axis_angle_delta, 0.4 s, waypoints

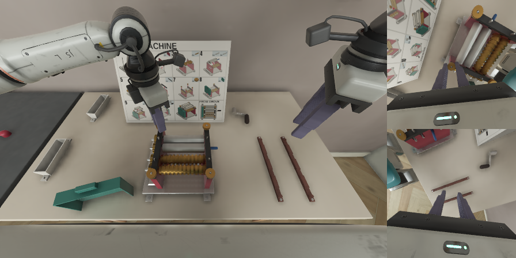R 359 -270 218, 0 -1 -100, 88 -48 0, 37. L 424 110 143, 0 0 -100, -84 -54 0, 24. Base. Head 0 53. Camera 144 0 494, 60 0 -80, 0 -100 0

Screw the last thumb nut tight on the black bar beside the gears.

right position: 0.0 0.0 0.0
left position: 0.2 0.0 -0.2; rotation: 0.00 -0.01 -1.00 2.6; gripper: 3.5
base: 0.0 0.0 0.0
head: -0.1 0.0
